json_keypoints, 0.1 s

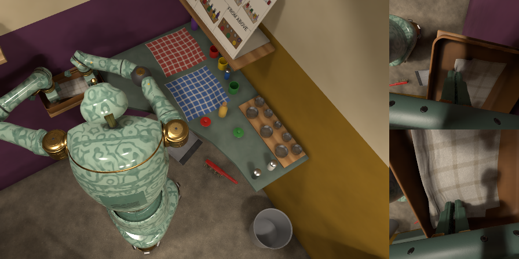R 520 153 18, 1 0 -100, 92 40 1, 6. L 437 320 40, 6 3 -100, 91 40 6, 2. Base. Camera -414 -213 1451, 40 -8 -91, -12 -99 3
{"right": {"points": [519.1, 153.0, 137.7, 508.5, 148.1, 17.6, 532.2, 158.3, 17.9]}, "left": {"points": [430.3, 316.9, 159.6, 446.9, 324.6, 40.5, 427.1, 315.8, 39.1]}, "base": [0.0, 0.0, 0.000]}

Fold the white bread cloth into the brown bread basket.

{"right": {"points": [521.2, 154.4, 137.1, 511.8, 149.9, 16.7, 537.3, 161.1, 17.5]}, "left": {"points": [430.5, 317.2, 159.4, 446.9, 324.7, 40.3, 427.3, 316.1, 39.0]}, "base": [0.1, 0.0, 0.000]}
